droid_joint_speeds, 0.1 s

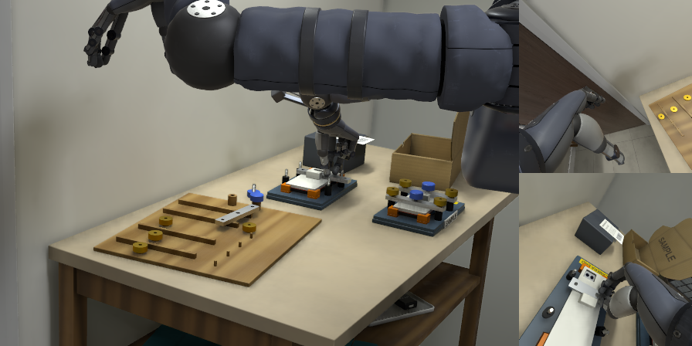R joints 32 66 -46 78 36 -91 115, 445 -619 53, -1 -3 -100, -25 -97 3, 5, tips 14 38 123, 23 55 124, 6 60 124, -10 41 57, -22 41 52. L joints 86 13 -67 86 49 -97 62, 611 -4 357, 0 0 -100, -100 0 0, 96, tips 15 12 123, 21 -106 124, 4 -106 125, -13 -107 122, -28 -104 102. Torso joints 751. Base. Camera 72 1142 578, 28 -92 -29, -95 -30 6

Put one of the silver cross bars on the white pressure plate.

[0.01, 0.00, 0.00, 0.00, 0.00, -0.01, -0.01, 1.00, 0.000, 0.000, 0.000, 0.000, 0.000, 0.000, 0.000, 0.000, 0.000, 0.000, 0.000, 0.000, 0.000, 0.000, 0.000, 0.00, 0.00, 0.00, -0.01, 0.00, 0.00, 0.00, 0.00, 0.000, 0.000, 0.000, 0.000, 0.000, 0.000, 0.000, 0.000, 0.000, 0.000, 0.000, 0.000, 0.000, 0.000, 0.000, 0.000, 0.000, 0.000, 0.00]
